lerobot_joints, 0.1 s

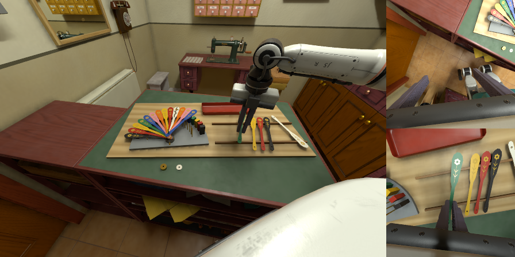R joints 115 71 -110 112 -81 90 -98, 406 -352 75, 0 0 -100, -68 -74 0, 8. L joints -17 133 41 98 -46 99 -147, 382 308 290, 0 0 -100, 0 -100 0, 128. Torso joints 318. Base. Head -24 44. Camera 145 -33 431, 66 -29 -69, -41 -91 0
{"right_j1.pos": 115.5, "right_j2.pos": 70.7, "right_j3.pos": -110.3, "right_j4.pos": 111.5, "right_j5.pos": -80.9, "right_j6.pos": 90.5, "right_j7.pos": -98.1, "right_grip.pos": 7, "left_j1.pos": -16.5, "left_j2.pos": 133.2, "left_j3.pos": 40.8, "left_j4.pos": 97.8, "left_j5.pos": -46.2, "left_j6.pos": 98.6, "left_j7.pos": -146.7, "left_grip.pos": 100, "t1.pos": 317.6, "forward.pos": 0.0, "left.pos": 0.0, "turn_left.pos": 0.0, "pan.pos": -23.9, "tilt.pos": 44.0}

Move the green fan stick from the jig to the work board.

{"right_j1.pos": 113.4, "right_j2.pos": 75.6, "right_j3.pos": -111.3, "right_j4.pos": 113.1, "right_j5.pos": -84.2, "right_j6.pos": 89.2, "right_j7.pos": -103.8, "right_grip.pos": 0, "left_j1.pos": -16.6, "left_j2.pos": 133.2, "left_j3.pos": 40.8, "left_j4.pos": 97.7, "left_j5.pos": -46.3, "left_j6.pos": 98.6, "left_j7.pos": -146.8, "left_grip.pos": 100, "t1.pos": 317.6, "forward.pos": 0.0, "left.pos": 0.1, "turn_left.pos": 0.0, "pan.pos": -23.8, "tilt.pos": 43.9}
